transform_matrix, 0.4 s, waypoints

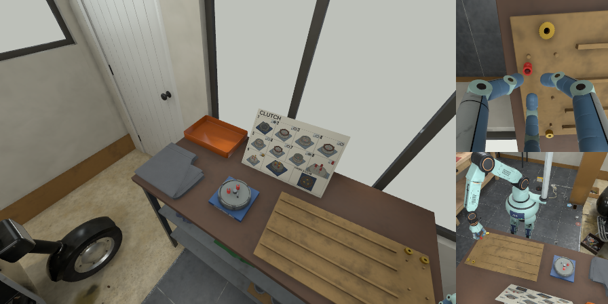R 417 -207 68, 0 1 -100, 49 87 1, 28, tips 0 -22 147, 19 11 147, -19 11 147. Base. Camera 36 255 776, 59 40 -70, 56 -83 0
matrix: -0.870 0.494 0.003 0.417 0.494 0.870 0.012 -0.207 0.003 0.012 -1.000 0.068; gripper: 0.028; thumb: 0.000 -0.022 0.147; index: 0.019 0.011 0.147; middle: -0.019 0.011 0.147
base: 0.000 0.000 0.000

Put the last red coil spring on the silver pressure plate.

matrix: -0.873 0.488 -0.007 0.417 0.488 0.873 0.007 -0.216 0.009 0.003 -1.000 0.057; thumb: 0.000 -0.021 0.147; index: 0.019 0.011 0.146
